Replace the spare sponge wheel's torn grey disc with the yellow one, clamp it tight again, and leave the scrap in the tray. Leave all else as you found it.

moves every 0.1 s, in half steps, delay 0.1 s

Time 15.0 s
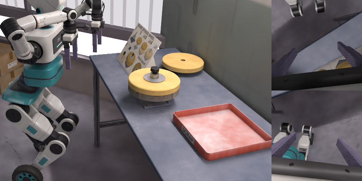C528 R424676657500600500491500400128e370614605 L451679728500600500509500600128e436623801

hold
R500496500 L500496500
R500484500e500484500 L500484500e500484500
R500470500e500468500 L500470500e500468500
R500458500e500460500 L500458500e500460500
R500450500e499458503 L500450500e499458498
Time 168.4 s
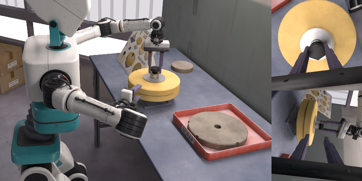C528 R515681597536509593504400508046e506642468 L536682654501600500400501508044e466631678

L498500501501600502500
L498500501503600501500
L498500501503602501500
L500500500503602501500
L500500500503600501500e501496497
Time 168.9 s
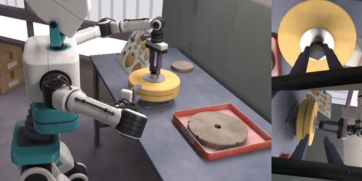C528 R515681597536509593504400508046e506642468 L536682654500600499450501586044e466631678

L500500500503600501500
L500500500502602499500
L500500500504602499500
L500502500504600499500e498496501
L500502500504600499500
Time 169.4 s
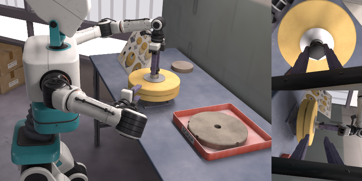C528 R515681597536509593504400508046e506642468 L536682654500600499542501591044e466631677

L500502500504602499500
L500502500501602497500
L499502498501600497500e495496504
L499502498501596497500
L499502498501578497500
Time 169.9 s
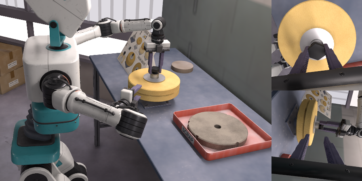C528 R515681597536509593504400508046e506642468 L536682654499600500598501517044e467631677

L499500498499558498500
L499500498499548498500
L499500498499546498500
L499500498499546498500
L499500498499546498500
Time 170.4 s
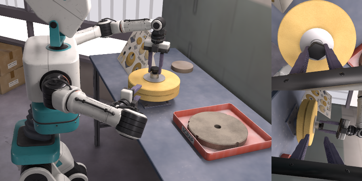C528 R515681597536509593504400508046e506642468 L536682654500600501594501465044e467631677

L499500498500548500500
L497500499498548501500
L500500500500500500500
hold
hold
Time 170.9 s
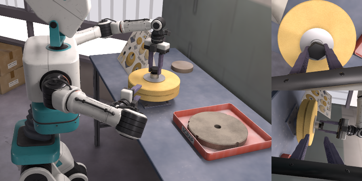C528 R515681597536509593504400508046e506642468 L536682654500600501584501445044e467632677

hold
hold
L500500500500496500531
hold
hold
hold
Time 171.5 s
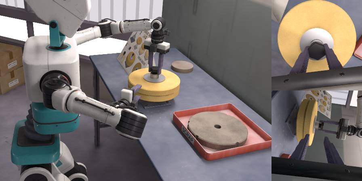C528 R515681597536509593504400508046e506643468 L536682654500600501584501446047e467632677

hold
hold
hold
L500486500
L500464500
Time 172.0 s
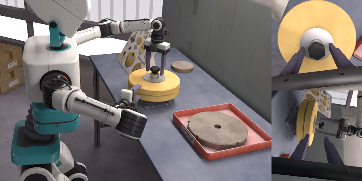C528 R515681597536509593504400508046e506643468 L536682654500600501585501447075e467632677

L498446501
L494434500e499460492
L472438505e478450511
L442450512e451450535
L421464519e431458549
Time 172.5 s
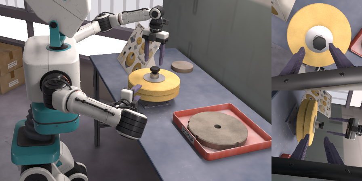C528 R515681597536509593504400508046e506642468 L532667655500600501585501447075e465623677

L409476521e426476551
L409480519e424484548
L415482519e428488540
L431484515e445496529
L452490510e464504519
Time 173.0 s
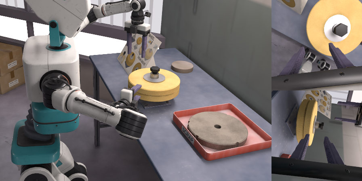C528 R514681597535509593503400508046e506642468 L508660660501600501585500447075e445616689

L474496506e480504510
L490498502e493500503
hold
hold
L500502500
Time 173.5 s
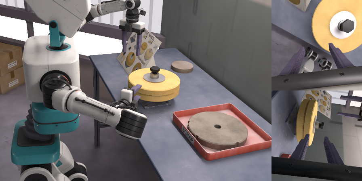C528 R515681597536509593504400508046e506643468 L503659661500600501585500447075e440616692

hold
hold
hold
hold
hold
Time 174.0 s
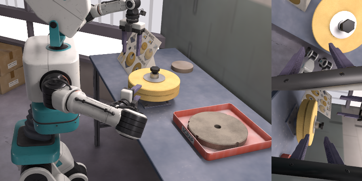C528 R515681597536509593504400508046e506642468 L503659661500600501585501447075e440616692

hold
hold
hold
hold
hold
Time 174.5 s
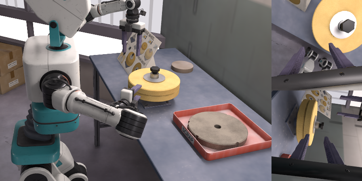C528 R515681597536509593504400508046e506642468 L503659661500600501585501447075e440616692

done
